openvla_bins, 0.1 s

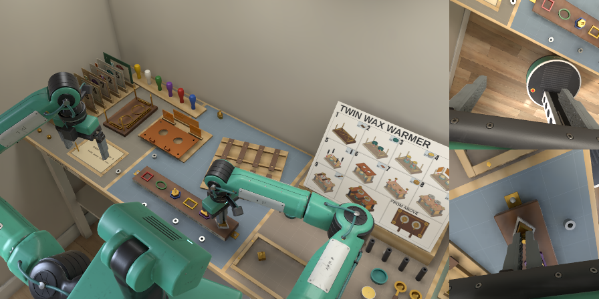R -10 217 1324, 2 69 72, -73 50 -46, 6. L -385 -1 1173, 2 68 73, 93 26 -26, 110. Base. Camera 1166, -1 -68 -73

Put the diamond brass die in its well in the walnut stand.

128 128 128 128 128 128 0 128 128 128 128 128 128 255 128 128 128
